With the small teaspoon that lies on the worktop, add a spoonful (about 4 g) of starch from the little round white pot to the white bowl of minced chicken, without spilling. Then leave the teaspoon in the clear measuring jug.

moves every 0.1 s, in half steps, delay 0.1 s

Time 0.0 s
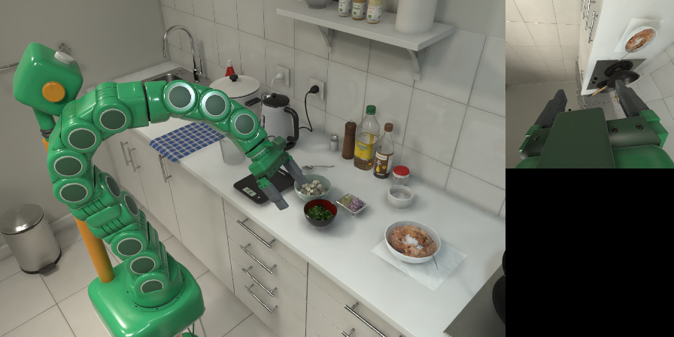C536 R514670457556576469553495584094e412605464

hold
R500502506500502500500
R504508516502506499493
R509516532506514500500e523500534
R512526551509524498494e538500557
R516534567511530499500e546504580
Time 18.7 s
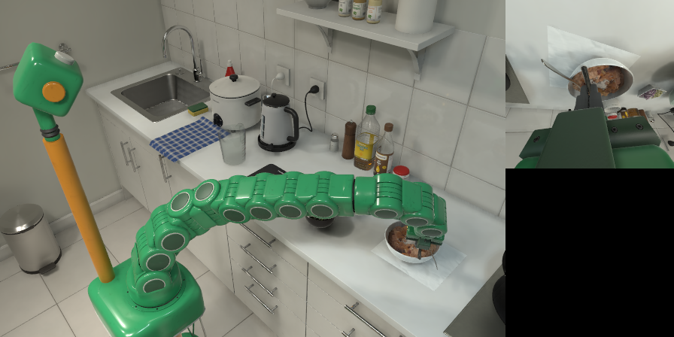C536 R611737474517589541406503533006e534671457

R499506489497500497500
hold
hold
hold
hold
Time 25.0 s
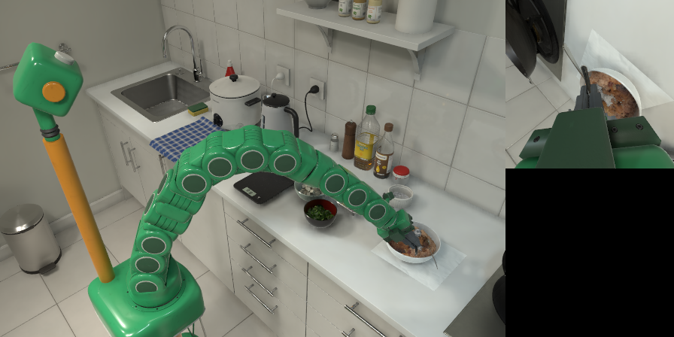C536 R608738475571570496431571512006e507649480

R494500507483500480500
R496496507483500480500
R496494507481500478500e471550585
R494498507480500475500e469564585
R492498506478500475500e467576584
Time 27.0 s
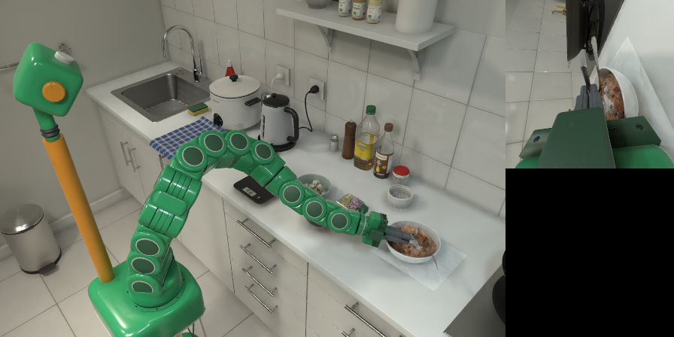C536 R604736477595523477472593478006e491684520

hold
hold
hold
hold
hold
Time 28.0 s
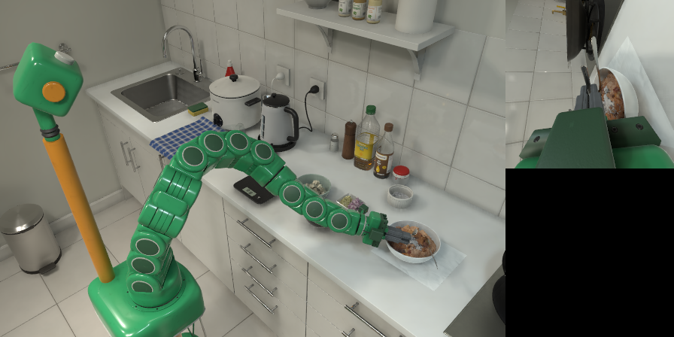C536 R604736477595523477472593478006e491684520

hold
hold
hold
hold
hold
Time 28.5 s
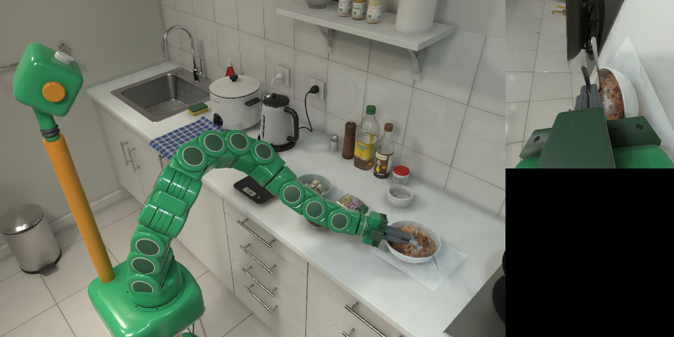C536 R604736477595523477472593478006e491684520

hold
hold
hold
hold
hold
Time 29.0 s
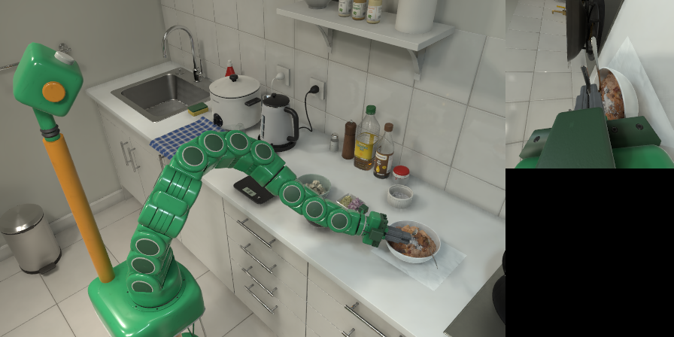C536 R604736477595523477472593478006e491684520

hold
hold
hold
hold
hold
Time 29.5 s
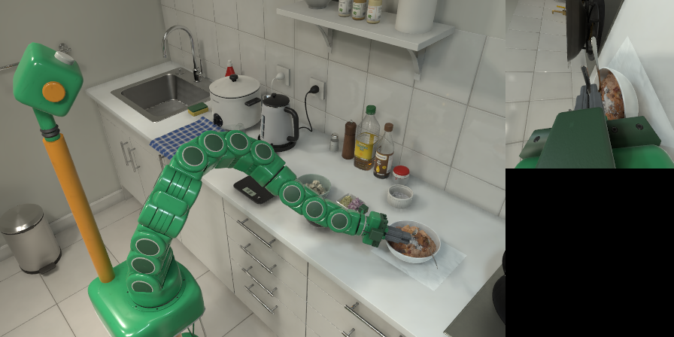C536 R604736477595523477472593478006e491684520

hold
hold
hold
R493494508498498499500e496490505
R486488521494494500500e491478510
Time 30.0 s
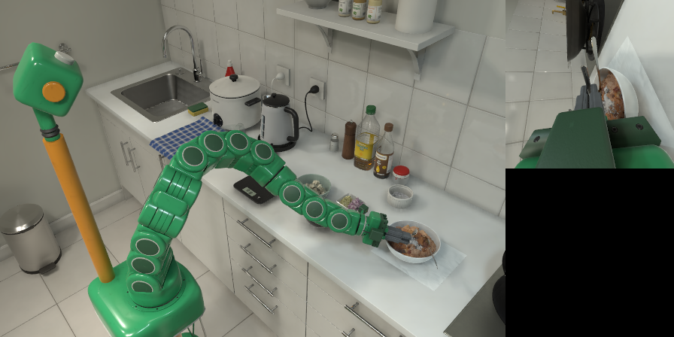C536 R604735478595523477472593477006e491683521

R472478540489488503500e482458513
R459470557486482504500e469442512
R446468570482478505500e453442520
R441464581479474507500e436452525
R436462584477472506500
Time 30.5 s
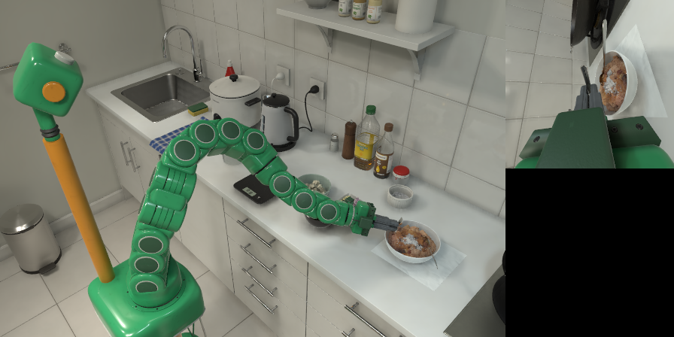C536 R595730489596523487473590464006e484673524

R435462587477472506500
R433472589477472506500
R431476588479472507500e425464522
R430478590479472507500e425466520
R431482588477472508500e429464515
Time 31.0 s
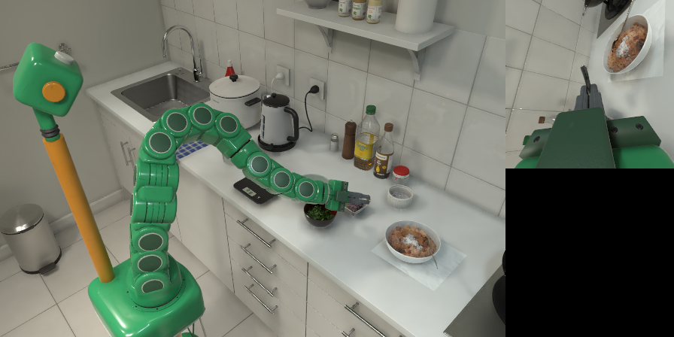C536 R575721515596528509483577439006e460661532

R431482588477470508500e431462509
R431482588477470506500e432460503
R428484590477472506500e435456500
R428482590477472508500e439452495
R428478590477470508500
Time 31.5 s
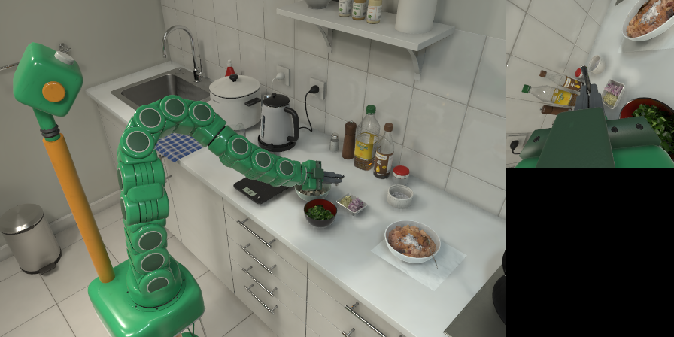C536 R557718535590536524495564423006e445653533

R428480590477470506500
R430482590477470506500
R431480588477470506500
R430478584477470508500
R430478584477470508500
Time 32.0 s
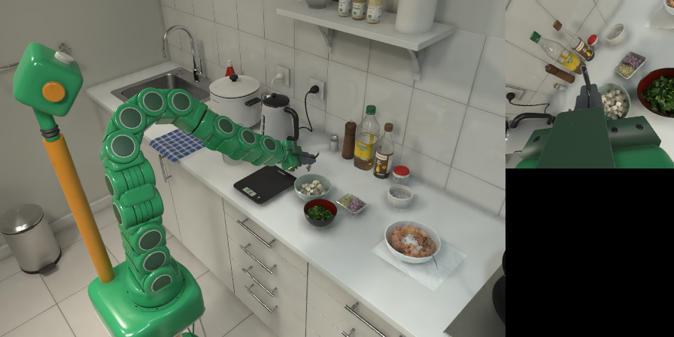C536 R538713559579548538515546412006e432640530

R430480582477470506500
R430480582477470506500
R430480582477472508500
R430480582477472508500
R430480582477470506500e546470470
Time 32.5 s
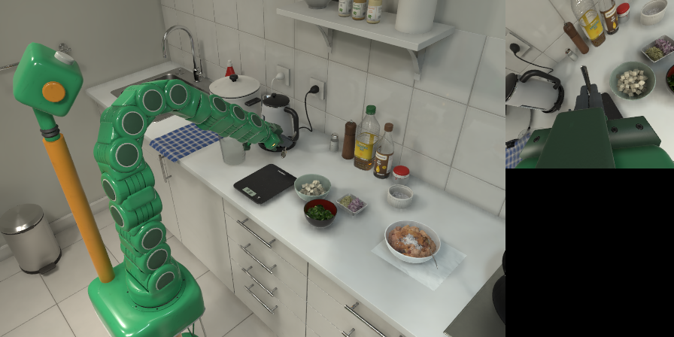C536 R516708583562563546539527412006e435623518

R431482580477470506500e552482480
R433480579477472506500
R432484576479474507500
R432490578481474507500
R429496579480474505500
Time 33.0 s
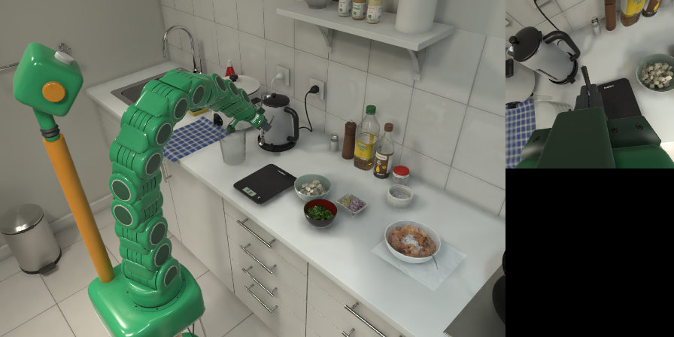C536 R497703604546576547560512421006e446621519

R428498583482476505500
R426502583484478506500
R428502583484480504500e491518574
R428506583484480504500
R435506575487482502500
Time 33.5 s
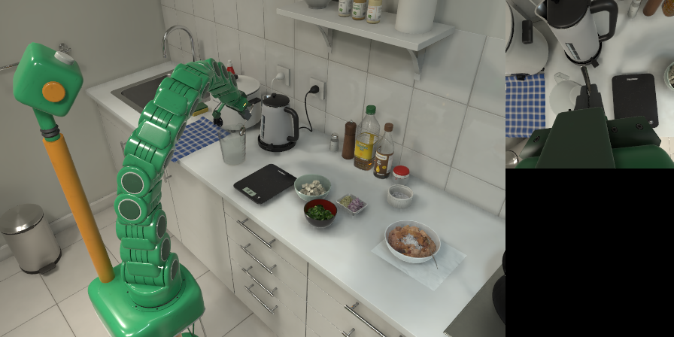C536 R477703626532585541575503434006e445625539

R444502563489484501500
R458504546493488502500
R475502528495492503500
R488500511
hold
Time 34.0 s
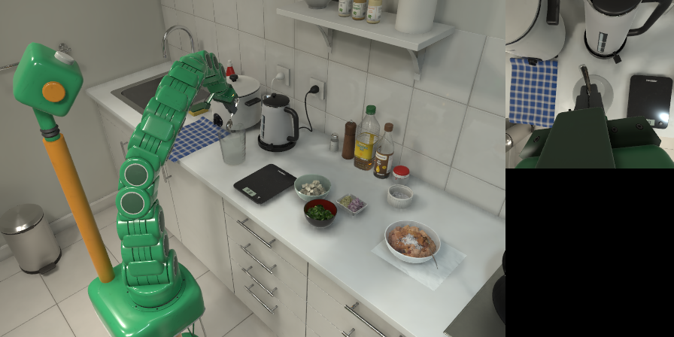C536 R466705639526589537582500443006e440628549

R502498501
hold
R500500500
R499510498
R499524496
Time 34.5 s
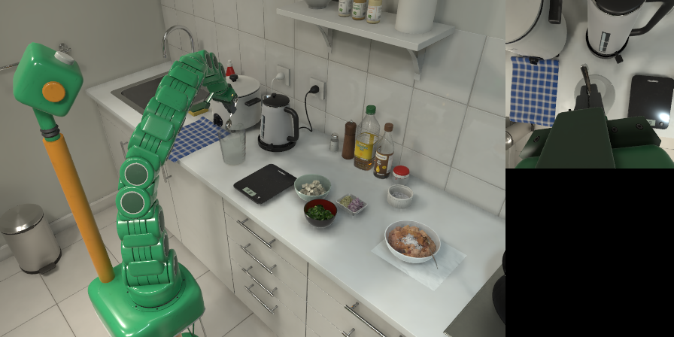C536 R466705639525589537583500444006e440628550

R496546491
R493566488
R494576486
R494578486500500500500e508528509
R495576488e507530510
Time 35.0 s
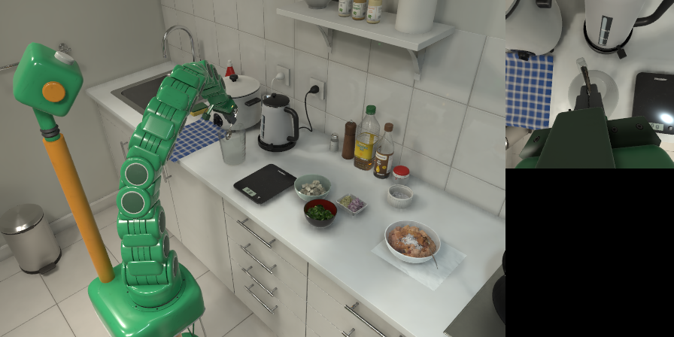C536 R464721636526589537582499443006e441634551

R496568493
R497560495
R500550500
R502538499
R500528500
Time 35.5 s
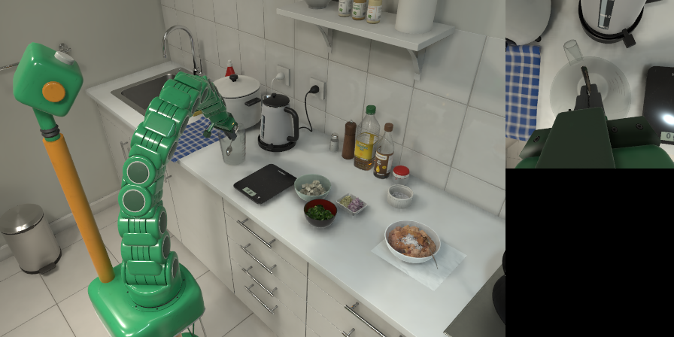C536 R464737635526589537582499443006e441640555

R500516500
R500510500
hold
hold
hold
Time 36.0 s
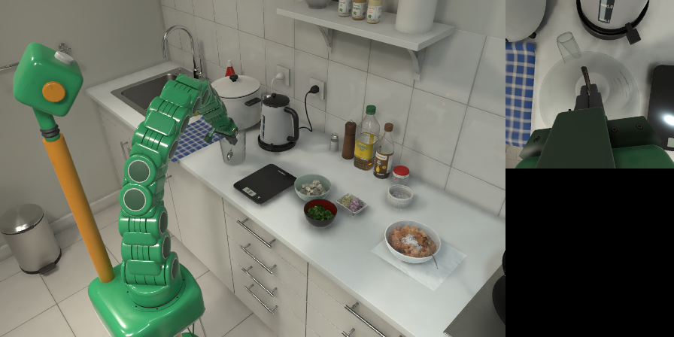C536 R464740635526589537582499443006e441641557

R498500499500500500510
R498500499500500500509
hold
hold
R501496498
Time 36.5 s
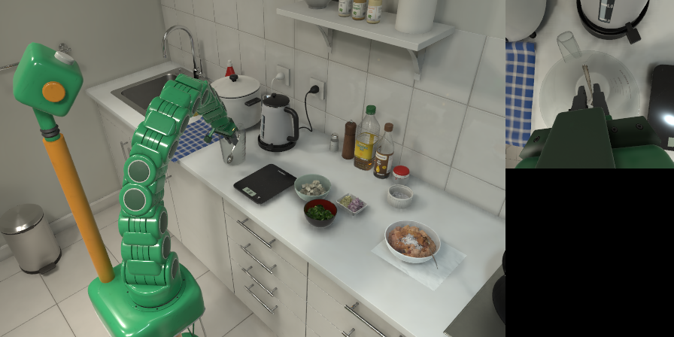C536 R464740635526589537582499443015e441641557

R499490498
R497476495
R496460493
R493444490500500500503
R489430486
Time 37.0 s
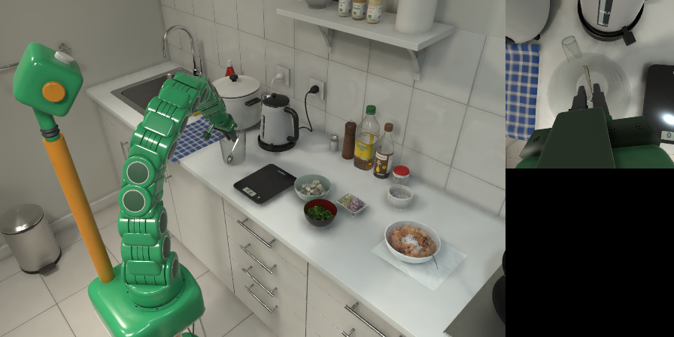C536 R463732634526589537582500443016e440636552

R486422477502500499511e495460453
R481422465509498498500e493456431
R476432453515494500513e487454415
R470450437519492499500e472454404
R469458428525492499511e457458396
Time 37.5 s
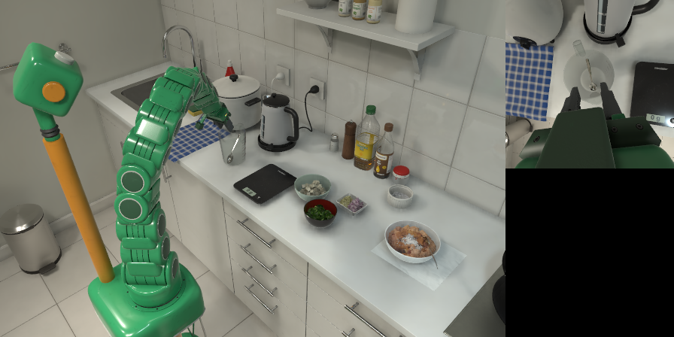C536 R457714623526585547584504446040e436625533

R470466425527492501500e456468394
R474472430523494500504e466478401
R480478448516496501500
R486486471510496501500
hold
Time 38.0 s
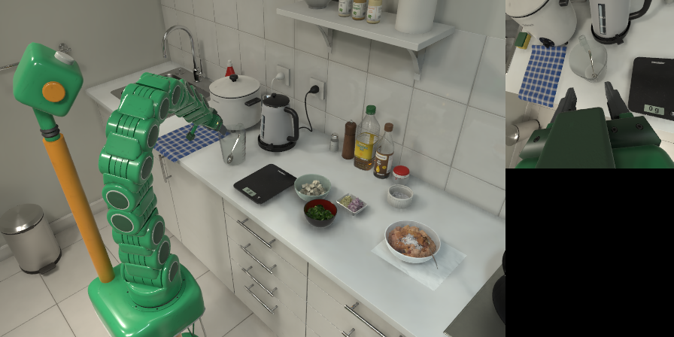C536 R452708608524575562586513451055e428619513

R499500498
hold
hold
hold
hold
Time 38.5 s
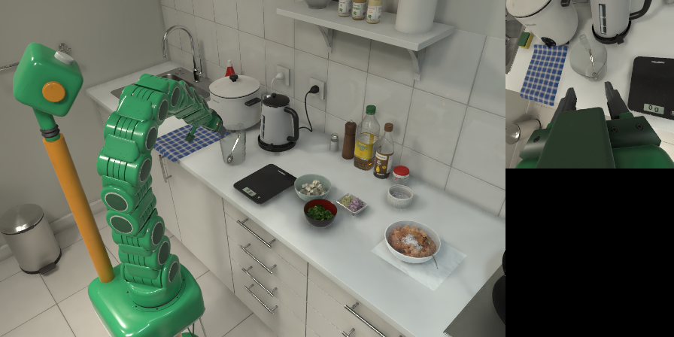C536 R451708607523574563587513452055e428619510

hold
hold
hold
hold
hold
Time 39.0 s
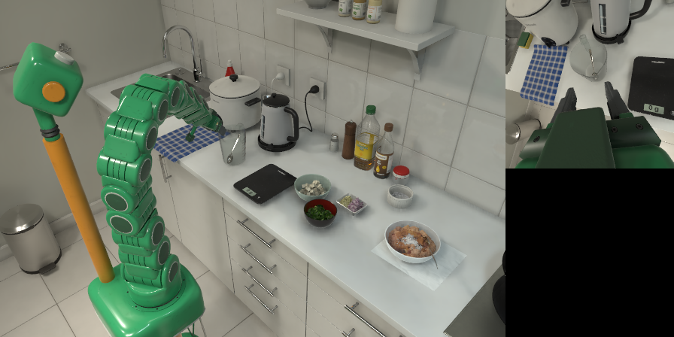C536 R451708607523574563587513452055e428619510

done
